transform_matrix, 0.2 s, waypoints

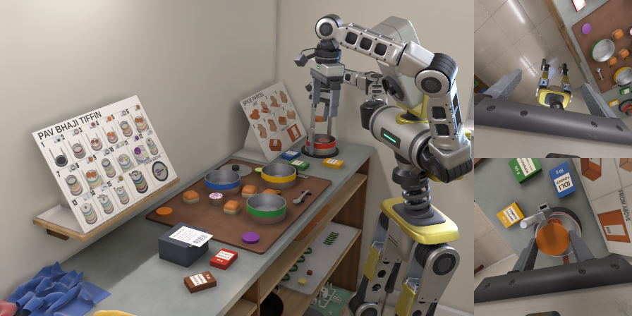R 37 -736 177, 14 8 -99, 49 -87 0, 57. L 389 110 508, 0 0 -100, 0 -100 0, 110. Base. Camera 957 1390 928, -23 -90 -38, -97 25 0
right matrix: 0.860 0.491 0.140 0.037 0.485 -0.871 0.076 -0.736 0.160 0.002 -0.987 0.177; gripper: 0.057
left matrix: 1.000 0.001 0.000 0.389 0.001 -1.000 -0.001 0.110 0.000 0.001 -1.000 0.508; gripper: 0.110
base: 0.000 0.000 0.000

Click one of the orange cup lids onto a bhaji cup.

right matrix: 0.867 0.479 0.137 0.037 0.474 -0.878 0.070 -0.736 0.154 0.004 -0.988 0.140; gripper: 0.047
left matrix: 1.000 0.001 0.001 0.389 0.001 -1.000 -0.001 0.110 0.001 0.001 -1.000 0.507
